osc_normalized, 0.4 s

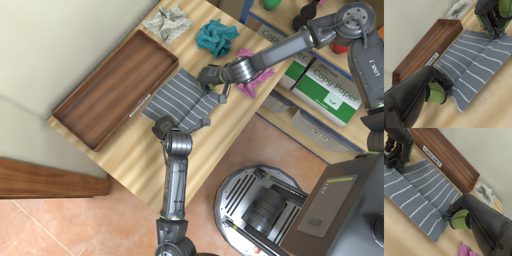R 545 -170 31, -9 2 -100, 98 17 -9, 0, tips 15 43 125, 23 48 125, 4 50 126, -12 47 122, -27 49 110. L 553 36 30, -10 1 -99, -93 34 10, 0, tips 15 -44 122, 21 -57 125, 4 -53 124, -13 -51 122, -28 -52 110. Base. Camera 375 176 933, 14 -21 -97, -81 -59 1

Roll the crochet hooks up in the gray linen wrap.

[0.035, 0.005, -0.048, -0.001, 0.052, 0.000, 1.00, 0.000, 0.000, 0.000, 0.000, 0.000, 0.000, 0.000, 0.000, 0.000, 0.000, 0.000, 0.000, 0.000, 0.000, 0.000, 0.030, 0.003, -0.045, 0.011, 0.060, -0.001, 0.99, 0.000, 0.000, 0.000, 0.000, 0.000, 0.000, 0.000, 0.000, 0.000, 0.000, 0.000, 0.000, 0.000, 0.000, 0.000, 0.000, 0.000, 0.000]
